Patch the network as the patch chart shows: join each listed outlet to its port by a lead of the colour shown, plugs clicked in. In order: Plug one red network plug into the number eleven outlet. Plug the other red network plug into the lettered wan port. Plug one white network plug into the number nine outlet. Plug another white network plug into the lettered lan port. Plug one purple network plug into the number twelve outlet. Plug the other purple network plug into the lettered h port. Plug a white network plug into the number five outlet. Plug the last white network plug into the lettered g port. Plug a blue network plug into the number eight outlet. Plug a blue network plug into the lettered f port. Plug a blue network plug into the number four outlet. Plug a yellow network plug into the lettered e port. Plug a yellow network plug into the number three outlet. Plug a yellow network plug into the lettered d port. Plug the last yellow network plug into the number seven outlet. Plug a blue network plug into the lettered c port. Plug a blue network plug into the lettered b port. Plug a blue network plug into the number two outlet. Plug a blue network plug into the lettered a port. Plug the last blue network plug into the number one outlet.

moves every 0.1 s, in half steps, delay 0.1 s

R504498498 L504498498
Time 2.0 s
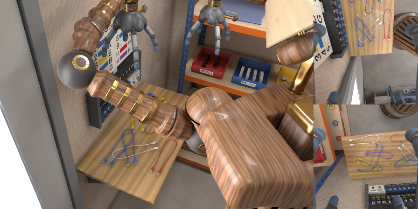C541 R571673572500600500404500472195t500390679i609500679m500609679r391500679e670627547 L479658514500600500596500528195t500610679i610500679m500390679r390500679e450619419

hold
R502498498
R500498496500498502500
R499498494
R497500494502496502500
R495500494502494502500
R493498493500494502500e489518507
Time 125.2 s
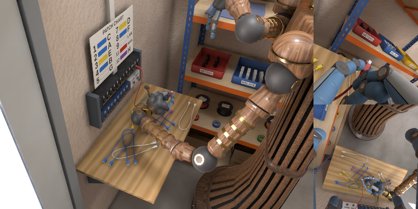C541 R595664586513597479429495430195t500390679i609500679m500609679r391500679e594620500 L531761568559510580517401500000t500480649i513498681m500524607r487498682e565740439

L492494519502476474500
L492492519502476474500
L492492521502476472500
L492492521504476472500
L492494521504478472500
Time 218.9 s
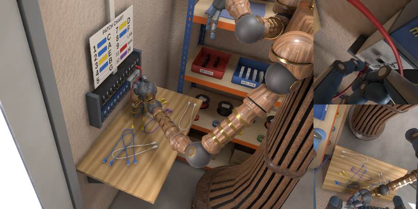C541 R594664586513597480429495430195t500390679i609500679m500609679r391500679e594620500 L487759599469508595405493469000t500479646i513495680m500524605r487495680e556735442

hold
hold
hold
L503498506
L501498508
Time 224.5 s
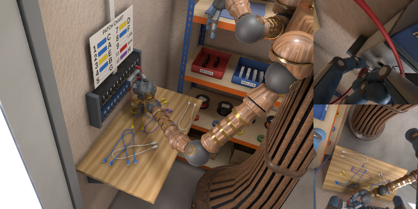C541 R595664586513597479429495430195t500390679i609500679m500609679r391500679e594620500 L486759601469508595405493469000t500479648i516503679m500525605r478505680e556735443

Lt500494492i504501502r508501499
Lt500495492i499500501r508502499
Lt500495492i497499500r503502500
Lt500495493i494499499r499502500
Li496499499r493502501
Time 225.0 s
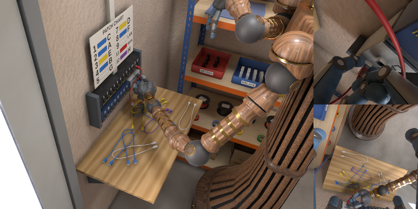C541 R595664586513597480429495430195t500390679i609500679m500609679r391500679e594620500 L486759601469508595405493469000t500479646i518503681m500524605r487505680e556735443

Lt500495494i498500499r492502500
Lt500495495
Lr492502501
Lt500495496i500501499
Li501501499r496501502
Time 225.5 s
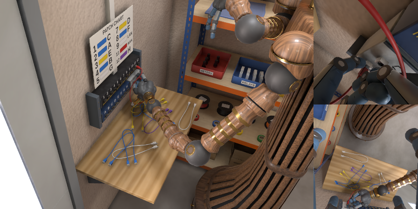C541 R595664586513597480429495430195t500390679i609500679m500609679r391500679e594620500 L486759601469508595405493469000t500479648i516502680m500524605r480506679e556735443

Lt500494492r501500502
Lt500495492i502501501r507500500
Lt500495492i500500501r508500500
L504500502500504498500t500495493r509501498
L508500499504508498500
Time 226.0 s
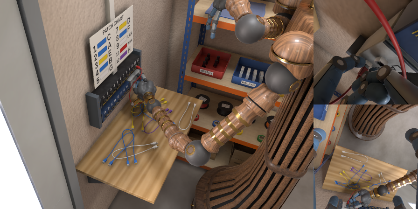C541 R595664586513597480429495430195t500390679i609500679m500609679r391500679e594620500 L486759601469508595405493469000t500479646i518503680m500524605r483505680e556735443

L510500497506512497500t500495494i500499500r499499499
L514500497506514495500t500495495r492498501
L516500499506514495500t500495495i500498499r492497501
L516498499506514497500t500495496r494499501
L516498499506512497500t500495495r499499500
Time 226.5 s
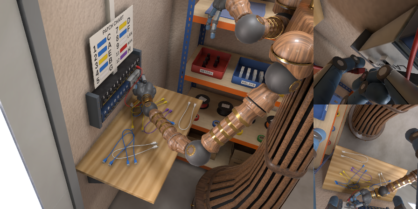C541 R595664586513597480429495430195t500390679i609500679m500609679r391500679e594620500 L489759600479504598402497479000t500479648i517502680m500525605r482503680e556735444

L516498499506510497500t500494491i502499499r500499499
L516498501504508498500t500495492r501498499
L510500501t500495492
L506500501500502500500t500495493r500498500
Li501499500
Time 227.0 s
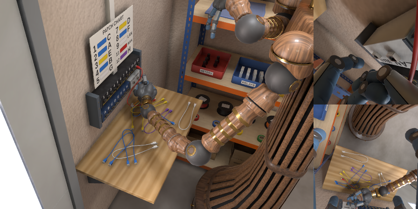C541 R595664586513597479429495430195t500390679i609500679m500609679r391500679e594620500 L492759600487500599401500487000t500479646i519501679m500524605r481501679e557736445

Lt500495494
Lt500495495
Lt500495495
Lt500495496
L504496502t500495495
L504496504t500494492
hold
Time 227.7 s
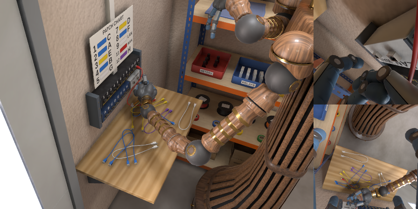C541 R595664586513597480429495430195t500390679i609500679m500609679r391500679e594620500 L492759600488500599401500488000t500479648i519500679m500524605r481500679e557736445

hold
hold
L508498497
L516498495t500495494m500501506
L525498492500502504500
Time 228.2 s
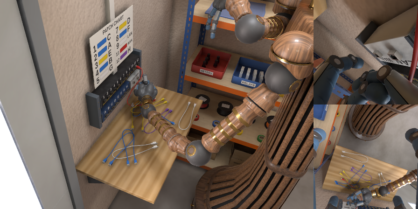C541 R594664586513597479429495430195t500390679i609500679m500609679r391500679e594620500 L493759600488500599401500488000t500479647i519500679m500524605r481500679e557736444

L533496489499504506500t500495495
L543494484495508512500t500495496
L548492480494512519500t500495495
L552488477494516523500t500494491
L554486479492520527500t500495492
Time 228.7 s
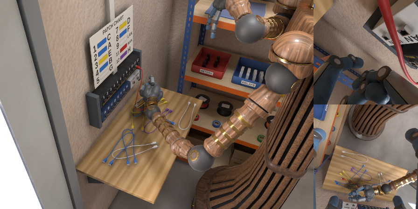C541 R595664586513597479429495430195t500390679i609500679m500609679r391500679e594620500 L504758595494503600401488495000t500479649i519500679m500524605r481500679e558735437

L554488477491522529500t500495492
L552490477491522529500
L552494475491522529500e479468472
L554498473491524529500t500495494
L551502469491524529500t500495495
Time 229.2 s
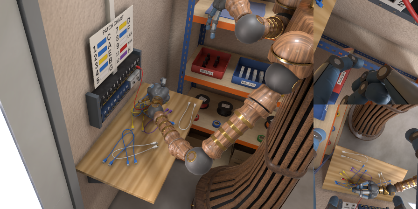C541 R594665586513597479429495430195t500390679i609500679m500609679r391500679e594620500 L519756588512512599409463515000t500479646i519500679m500524605r481500679e554727427

L550506470488522527500t500495495
L550508470488522527500t500495496
L549508468491524529500t500495495
L549508468488524527500t500494492
L551510467488522527500t500495492
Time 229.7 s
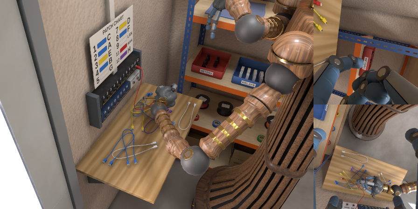C541 R595664586513597479429495430195t500390679i609500679m500609679r391500679e594620500 L531759580525525594425444535000t500479648i519500679m500524605r481500679e548716419

L551508469488522527500t500495492
L551508469488522527500
L550508470486522527500
L548510474486522527500t500495494
L535510485486524527500t500495495
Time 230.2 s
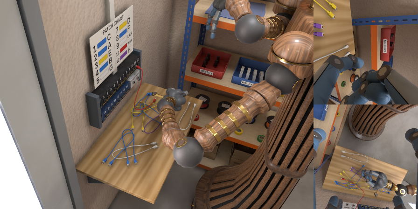C541 R595664586513597479429495430195t500390679i609500679m500609679r391500679e594620500 L545762570534543584450433555000t500479646i519500679m500524605r481500679e539698414

L520510496486522525500t500495495
L501512512486522525500t500495496
L484512525486522527500t500495495
L469512537484522527500t500495492
L460514544484520525500
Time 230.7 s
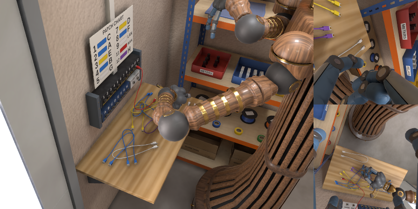C541 R594664586513597480429495430195t500390679i609500679m500609679r391500679e594620500 L548766570537562570482431570000t500479648i519500679m500524605r481500679e524678427

L458516548484520525500t500495492
L458516548484520527500t500495493
L456514548485518529500t500495494
L456514550485518529500
L458516550484518527500t500495495
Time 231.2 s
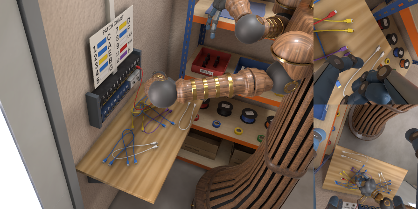C541 R594664586513597480429495430195t500390679i609500679m500609679r391500679e594620500 L534772583530581551516444581000t500479646i519500679m500524605r481500679e515665454

L458516550484518527500t500495495
L456516548483516530500t500495496
L456516548483516530500t500495495
L458518550482516528500t500495492
L456518552483516530500
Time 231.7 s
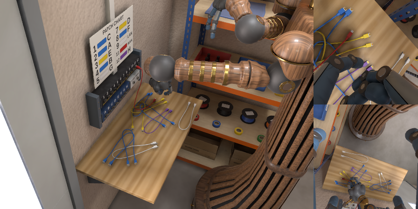C541 R595664586513597480429495430195t500390679i609500679m500609679r391500679e594620499 L520778596515593533543464583000t500479648i519500679m500524605r481500679e515656483

L458520552483514530500t500495492
L460524552482512528500
L470534549484510525500
L482544548488510521500t500495494
L494550541491506515500t500495495
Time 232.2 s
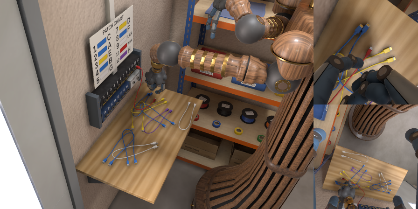C541 R595664586513597480429495430195t500390679i609500679m500609679r391500679e594620499 L509786610495598517559489580000t500479646i519500679m500524605r481500679e522657510

L503548534495502508500t500495495
L508540523t500495496
L509530513t500495495
L506516503502500502500t500495492
L506504499
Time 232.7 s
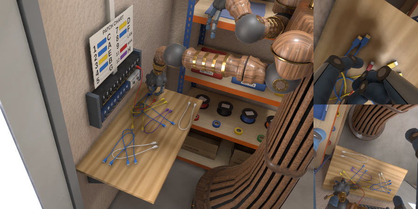C541 R595664586513597479429495430195t500390679i609500679m500609679r391500679e594620499 L509796617490599513561495579000t500479648i519500679m500524605r481500679e530667523

Lt500495492
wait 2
Lt500495494
L502500498t500495495
Lt500495495
Lt500495496
